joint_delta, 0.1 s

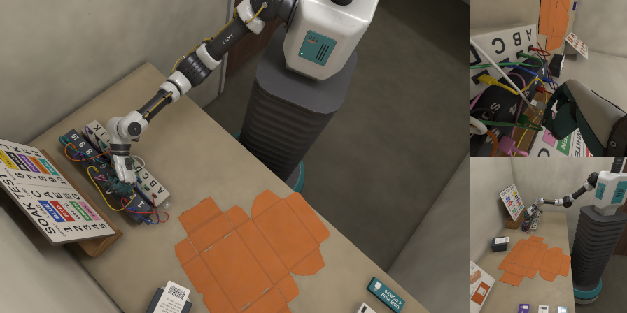R joints 26 31 66 71 -48 -124, 629 -428 936, 79 -28 -54, 28 96 -7, 0, tips 18 39 107, 19 53 108, 7 44 66, -10 42 59, -22 40 54. Torso joints 458. Base. Camera 821 -30 2041, -41 -7 -91, -39 91 11

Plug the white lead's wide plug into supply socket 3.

R489495513486522509500t501503499i501497499m500500500r500500499l501500499 B500500500
